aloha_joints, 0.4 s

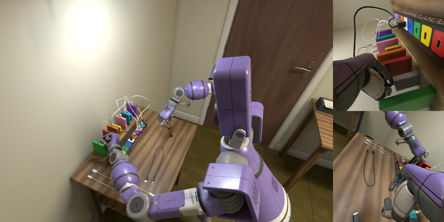R joints 100 75 -85 102 115 -53 -57, 462 -273 119, 2 3 -100, 34 94 4, 10, tips 17 30 106, 18 65 108, 6 43 74, -10 40 66. L joints 88 25 -76 72 21 -6 -28, 722 5 131, 93 -5 -36, 0 99 -11, 2, tips 9 -40 122, 24 -58 126, 6 -55 125, -10 -43 56. Torso joints 400. Base. Camera 178 598 1049, 24 -71 -66, -92 -38 8
[1.541, 0.442, -1.328, 1.252, 0.371, -0.109, -0.488, 0.02, 0.009, -0.040, 0.122, 0.024, -0.058, 0.126, 0.006, -0.055, 0.125, -0.010, -0.043, 0.056, 1.746, 1.311, -1.477, 1.779, 2.009, -0.918, -0.994, 0.10, 0.017, 0.030, 0.106, 0.018, 0.065, 0.108, 0.006, 0.043, 0.074, -0.010, 0.040, 0.066, 0.400, 0.000, 0.000, 0.000]

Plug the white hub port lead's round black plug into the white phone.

[1.538, 0.438, -1.331, 1.245, 0.369, -0.108, -0.490, 0.19, 0.016, -0.030, 0.124, 0.023, -0.064, 0.125, 0.007, -0.064, 0.125, -0.010, -0.041, 0.062, 1.746, 1.309, -1.477, 1.777, 2.010, -0.918, -0.994, 0.10, 0.017, 0.029, 0.106, 0.018, 0.065, 0.108, 0.006, 0.044, 0.074, -0.010, 0.041, 0.065, 0.400, 0.000, 0.000, 0.000]
